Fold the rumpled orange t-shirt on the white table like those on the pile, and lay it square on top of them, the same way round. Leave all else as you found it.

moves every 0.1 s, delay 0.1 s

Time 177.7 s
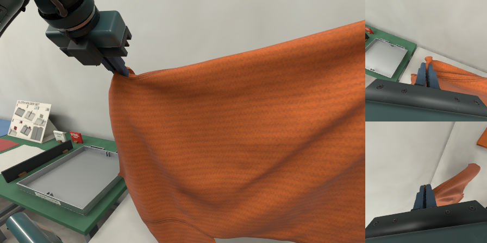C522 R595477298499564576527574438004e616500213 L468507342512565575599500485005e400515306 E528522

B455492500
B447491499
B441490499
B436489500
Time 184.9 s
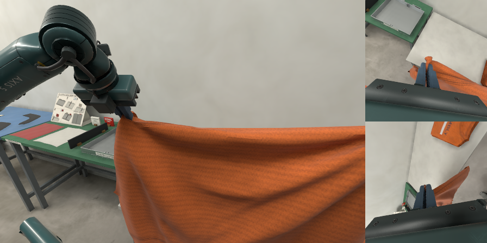C521 R594524302503573569530565430004e626518206 L465537346506580560600500491005e396527307 E528522

R499543502496500499500e503509498 L498530503494498500500
R499543501496500499500 L498530502494498500500
R499544501495500499500 L498531502494498500500
R499543502495500499500 L498532502495498500500
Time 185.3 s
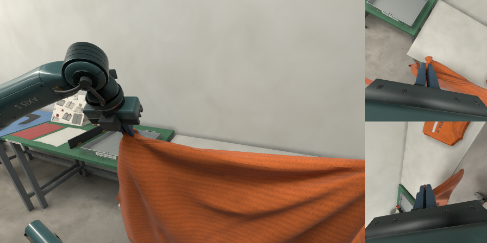C521 R594543303505577564530560426004e628523206 L464550347503585553600500494005e394532307 E528522

R499544502495500499500 L497533502494498500500
R498544501495501499500 L497533502494498500500
R498543501496501500500e501508507 L498534502494497500500
R498543502496500500500 L498534502495497500500
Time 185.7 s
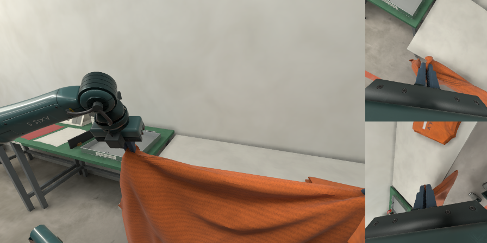C521 R593562304506581558530554421004e629528208 L463564348502589545600499497005e393537306 E528522

R499543502495500499500 L498534501495498500500
R499545501495500499500 L497536501494498500500
R499542501495500499500 L498535502494498500500
R499533500 L498528501496498500500
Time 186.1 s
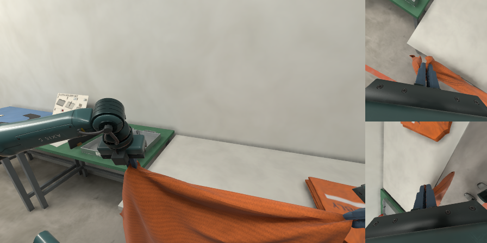C521 R593581305507585552530548418004e630533212 L462580348500593538600500501005e392540305 E528522

R499523500498500500500 L499519501497499500500
R499511500 L499509500
R500504500499500500500
hold
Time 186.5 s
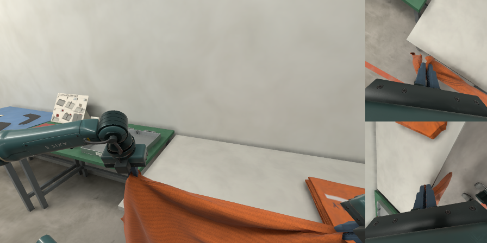C521 R593589305507586550531546417004e630536215 L462587348499594534600500502005e391542305 E528522

hold
hold
hold
L500500500 E497504
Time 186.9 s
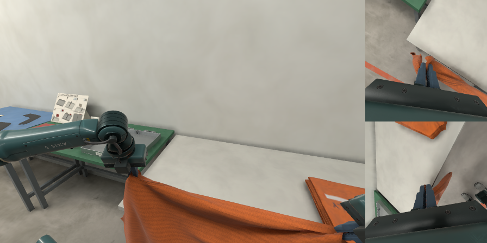C521 R593589305507586550531546416004e630536215 L462587348499594534600500502005e391542305 E528522

E484523
E465553
E447582
E438596
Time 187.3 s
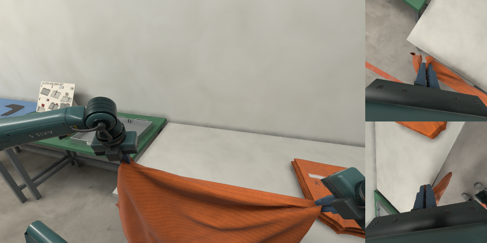C528 R586586313503586550537546419004e630533226 L452584346497594534599500510005e385539297 E523529

E444588
E462560
hold
hold
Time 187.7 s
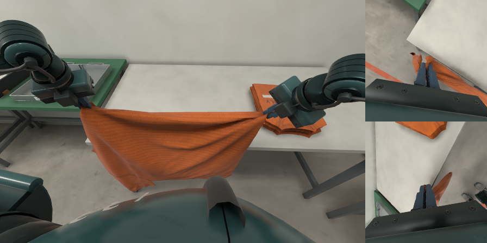C548 R566579333492586550554546429004e628526257 L428577336489594532595500531005e373532274 E511549

hold
hold
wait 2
R499508500 L499507500
R498517500499500500500e498501504 L497515500
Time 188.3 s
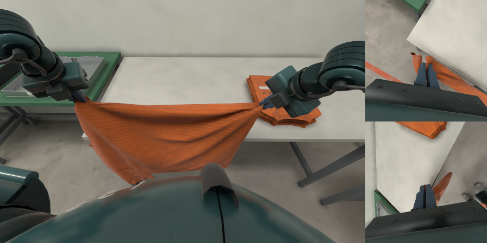C549 R564579334491586550555546430004e627526259 L426576335489594532594500533005e372531273 E510550

R497527499e497505506 L496524500501500501500
R497531499499501499500 L495529500502500501500
R497534499 L495532499
R497533499499500500500 L495533500502499500500
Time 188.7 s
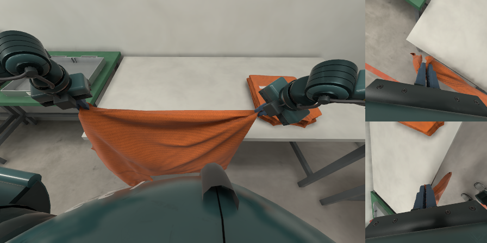C549 R563588334492587548555544429004e626528262 L425585335488593534594500533005e372534271 E510550

R497532499 L496533501
R498531499499500500500 L496533500502500501500
R498530499 L497532500
R498529499499500500500 L497532500502500500500
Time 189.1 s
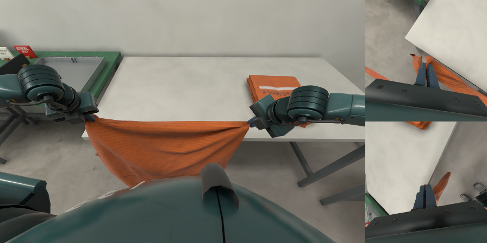C549 R562601334492588548555544429004e625534265 L423598335487593535594500534005e372536270 E510550

R499528500 L498532501502500500500
R500526501499500500500 L499532503503500501500
R500527507e493511509 L500530508504501501500
R500528513e490509513 L500528514504501501500
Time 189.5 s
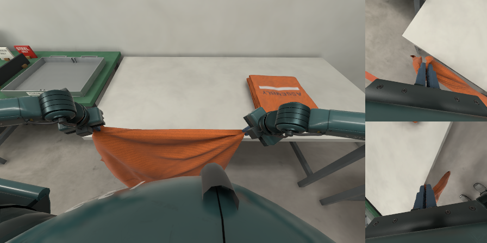C549 R562613334492588547555543428004e623540267 L422612336486592538594500533005e373537273 E510550

R500528521e487511516 L500525521504501501500
R501524527 L500522525504502502500
R501518529 L501517528504502502500
R500512530501500500500 L501512531505502501500
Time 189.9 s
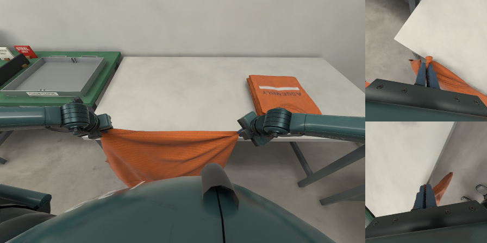C549 R562626343492588546555542428004e618545274 L422624344485588544595500531005e376538282 E510550

R501506530502500500500 L501506533505503501500
R502502531504500500500 L502503534504504501500
R504501533504500500500 L504501534504504501500
R505501534504500501500 L504500534504504501500
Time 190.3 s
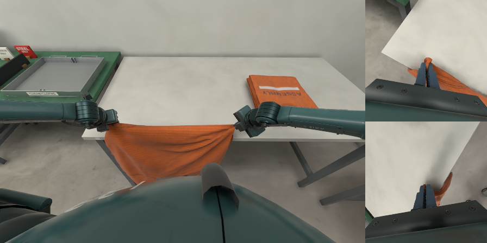C549 R563629356492587549555545429004e613548280 L422628358486585550596500527005e382540290 E510550

R505501535504500501500 L504500534504504501500
R505501535505501501500 L504500534504504501500
R505500535505501500500 L504500534504504501500e514501516
R505500534505500500500 L504500534504505501500e515501516
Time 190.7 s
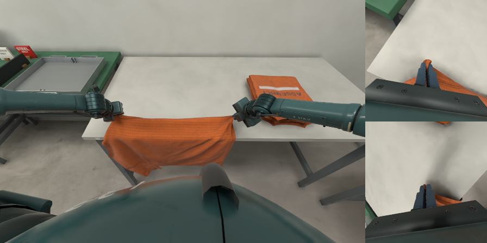C549 R565629371491584554554549432004e606550285 L424628372488582556598500521005e387541297 E510550

R504500534506500501500 L504500534504505500500e516500517
R504501533506500501500 L504500533503505500500
R505501533506500501500 L504498534503505501500
R504500532506500501500 L504499532503505501500
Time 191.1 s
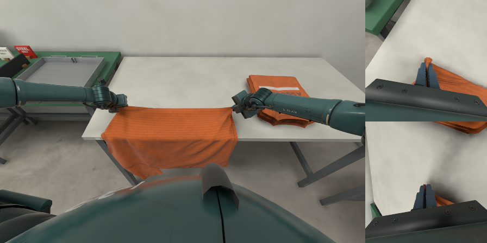C549 R566629385490580560553555436004e599553290 L426628387491579561599500514005e394542304 E510550

R504500526505501500500 L503500526503504500500
R503500519504501500500 L502500518502503500500
R502500510 L500500509
hold
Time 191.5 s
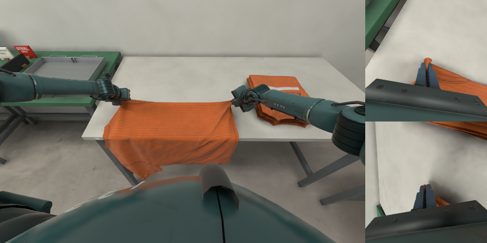C549 R568629396490575565553560439004e590558293 L427628398495577564600500508005e400543309 E510550

hold
hold
hold
hold
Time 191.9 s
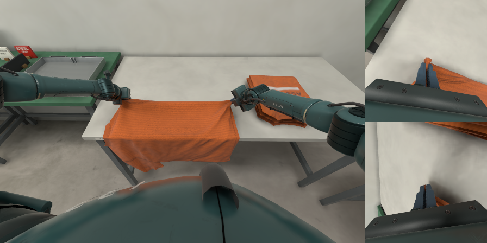C549 R568629397490575566553560440004e589559293 L427628398495577564600500508005e400544309 E510550

hold
hold
hold
hold
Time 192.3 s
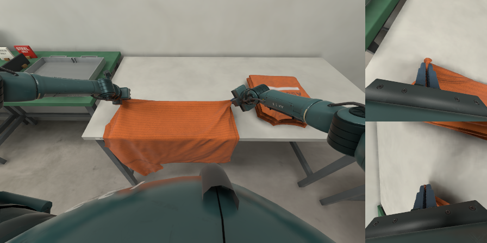C549 R568629397490575566553560440004e589559293 L427628398495577564600500508005e400544309 E510550

hold
hold
hold
hold
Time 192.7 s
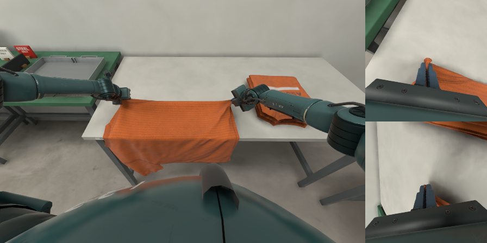C549 R568629397490575566553560440004e589559293 L427628398495577564600500508005e400544309 E510550

hold
hold
hold
hold
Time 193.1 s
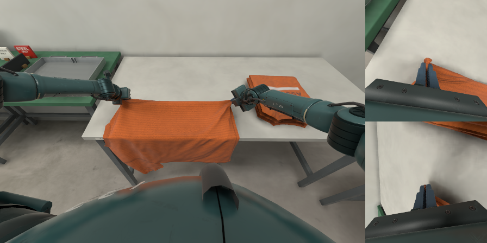C549 R568629397490575566553560440004e589559293 L427628398495577564600500508005e400544309 E510550

B501500500
B505501500
B514502500
B525504500
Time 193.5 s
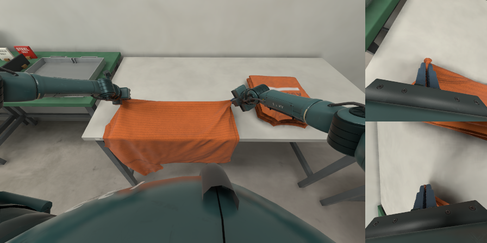C549 R568629397490575566553560440004e589559293 L427628399495577564600500508005e400544309 E510550

B536506500
B545508500
L500501501 B552509500
B559510499
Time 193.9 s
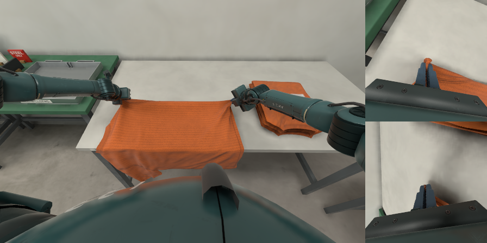C549 R568629397490575566553560440004e589559293 L427628398495577564600500508005e400544309 E510550

B563511499
B566512500
B568512500
B566511500
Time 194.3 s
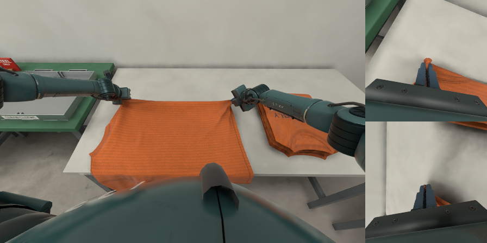C549 R568629397490575566553560440004e589559293 L427628398495577564600500508005e400543309 E510550

B563511499
B559510499
B553509500
B545508500
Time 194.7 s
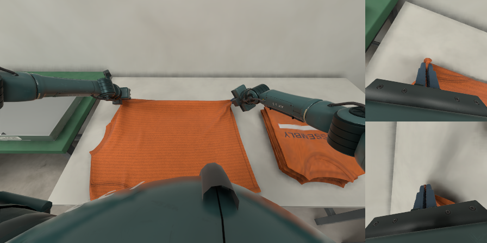C549 R568629397490575566553560440004e589559290 L427628398495577564600500508005e400543306 E510550

B536507500
B526505500
B515502500
B506500500
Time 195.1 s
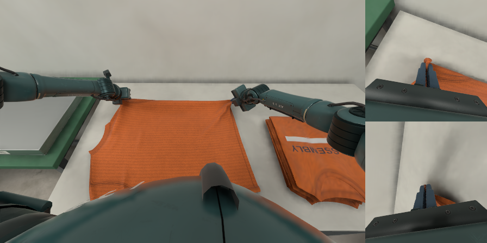C550 R568629397490575566553560440004e589559292 L427629398495577564600500508005e400543308 E510550

hold
hold
hold
hold
